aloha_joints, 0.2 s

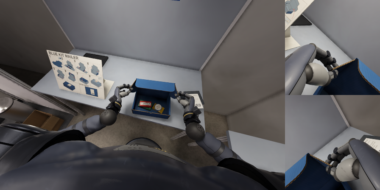R joints -9 45 -41 135 -41 -55 150, 438 -146 187, 69 64 -34, 68 -73 0, 0, tips 16 41 124, 25 54 125, 6 54 123, -9 41 57, -21 40 52. L joints -8 43 -42 135 -42 -57 149, 436 135 187, 69 -64 -34, -68 -73 0, 0, tips 15 -44 123, 23 -58 124, 6 -59 124, -10 -41 59, -21 -40 54. Torso joints 752. Base. Camera 116 11 668, 51 8 -86, 16 -99 0
[-0.133, 0.757, -0.742, 2.350, -0.732, -0.987, 2.596, 0.00, 0.015, -0.044, 0.123, 0.023, -0.058, 0.124, 0.006, -0.059, 0.124, -0.010, -0.041, 0.059, -0.021, -0.040, 0.054, -0.153, 0.789, -0.708, 2.349, -0.718, -0.958, 2.619, 0.00, 0.016, 0.041, 0.124, 0.025, 0.054, 0.125, 0.006, 0.054, 0.123, -0.009, 0.041, 0.057, -0.021, 0.040, 0.052, 0.752, 0.000, 0.000, 0.000]

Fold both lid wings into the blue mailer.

[-0.164, 0.624, -0.804, 2.326, -0.858, -1.057, 2.563, 0.00, 0.017, -0.055, 0.119, 0.022, -0.053, 0.122, 0.006, -0.054, 0.122, -0.010, -0.042, 0.056, -0.021, -0.041, 0.052, -0.185, 0.649, -0.778, 2.333, -0.854, -1.045, 2.580, 0.00, 0.017, 0.055, 0.118, 0.022, 0.044, 0.122, 0.006, 0.050, 0.122, -0.010, 0.042, 0.056, -0.021, 0.040, 0.052, 0.752, 0.000, 0.000, 0.000]
